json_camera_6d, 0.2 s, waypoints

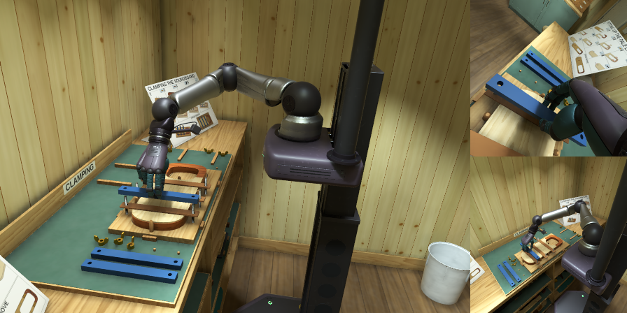R -220 100 1042, -6 91 41, -14 39 -91, 20, tips 15 31 124, 23 66 125, 6 66 125, -10 43 56, -22 42 51. Base. Camera 647, 5 -91 -41
{"arm": {"position": [-0.220, 0.100, 1.042], "rotation": [0.988, 0.111, -0.106, -0.141, 0.394, -0.908], "gripper": 0.020, "thumb": [0.015, 0.031, 0.124], "index": [0.023, 0.066, 0.125], "middle": [0.006, 0.066, 0.125], "ring": [-0.010, 0.043, 0.056], "little": [-0.022, 0.042, 0.051]}, "base": [0.000, 0.000, 0.000]}

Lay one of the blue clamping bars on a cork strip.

{"arm": {"position": [-0.221, 0.105, 1.042], "rotation": [0.988, 0.111, -0.104, -0.140, 0.394, -0.908], "gripper": 0.005, "thumb": [0.017, 0.055, 0.115], "index": [0.022, 0.053, 0.121], "middle": [0.005, 0.054, 0.120], "ring": [-0.010, 0.043, 0.055], "little": [-0.021, 0.041, 0.052]}, "base": [0.000, 0.000, 0.000]}
